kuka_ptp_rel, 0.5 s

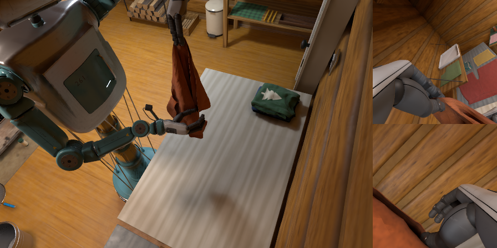R joints 28 11 -50 87 -30 -21 145, 546 63 446, 37 92 -8, 93 -38 0, 30, tips 15 24 124, 21 69 125, 4 69 125. L joints 122 39 -99 80 140 -57 -32, 494 95 754, 10 -29 -95, -33 89 -31, 0, tips 13 -39 125, 21 -49 125, 4 -47 126. Torso joints 592. Base. Camera 834 -414 1223, -33 45 -83, 89 44 -11

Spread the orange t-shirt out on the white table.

R: GRIP(30.2)
